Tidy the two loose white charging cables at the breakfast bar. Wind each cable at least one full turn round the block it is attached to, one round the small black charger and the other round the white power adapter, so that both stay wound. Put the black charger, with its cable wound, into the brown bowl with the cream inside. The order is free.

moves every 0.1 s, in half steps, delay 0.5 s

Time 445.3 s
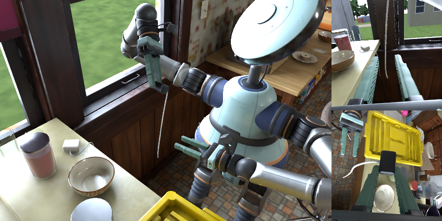C538 R495612422516566427447443437029e468623513 L516662417416507554555500584032e620635345

L434514541e412492524
L443510536500500500491e424490529
L455506529e443490525
L468504521e460494519
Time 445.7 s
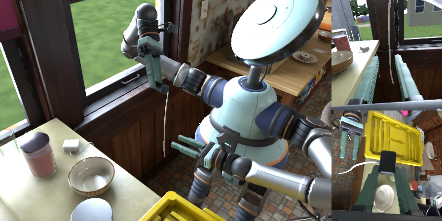C538 R495612422516566427447443437029e468623513 L512663419417507555555500583032e614635345

L483502510e480498509
L495500503e493498504
Le500498500
L503500501500500500484
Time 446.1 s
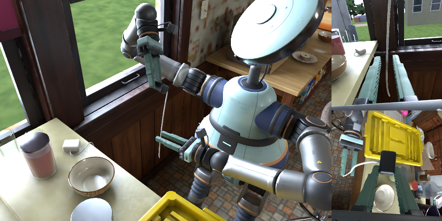C538 R495612422516566427447443437029e468623513 L496665429418508557557499582022e593633351

hold
hold
hold
hold
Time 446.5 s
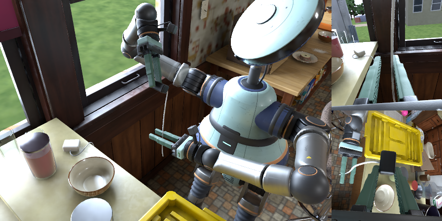C538 R495612422516566427447443437029e468623513 L493666431418508556557499582022e590633353

hold
hold
hold
R518476508509498492500 L504490491495500503500
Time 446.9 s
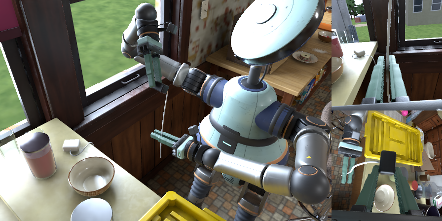C538 R495612422516566427447443437029e468623513 L493666431418508556557499582004e590633353

R537450515518496483500 L512478481490500506500
R550430526527494475500 L527472475481502511500
R551422535531492470500e524436451 L531472470471502515500
R539432535529492467500e522448459 L504470440457496521500
R524458525526492469500e514472469 L471462408447490532500
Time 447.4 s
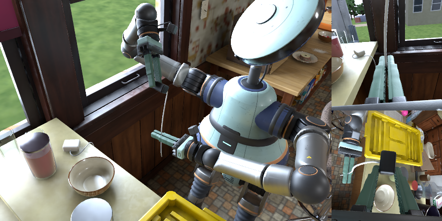C538 R495612422516566427447443437029e468623513 L493666431418508556557499582003e590633353

R513484506514492480500 L446458390446486534500
R508500490504492495500 L440458387451482531500
R509508483499490503500 L438448383453480530500e505488504
R509514483498490504500 L442440386453480530500e499492503
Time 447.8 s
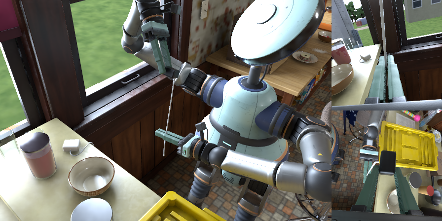C538 R505598428533575443442469425029e472609501 L498658425417509555556520581003e600624351

R507520484497492506500 L444424389448482533500e498492504
R506522490496492509500 L451410397443484534500e493486509
R504526495496492509500 L462396416439484534500e495474515
R503528498496492509500 L472386433437484535500e495466519
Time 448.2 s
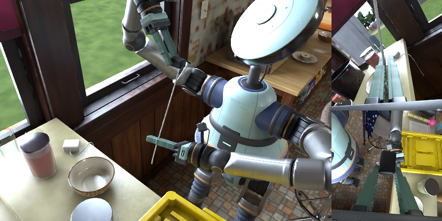C538 R508596429543577452443482420029e473608497 L488647402410507542537561570003e604621351

R499532503496492509500 L482378455434486534500e497460523
R495532503495494508500 L491370473433488535500e498454529
R492532502497496506500 L501366497430490535500e500452532
R489534502497498506500 L508368518428490536500e502454534
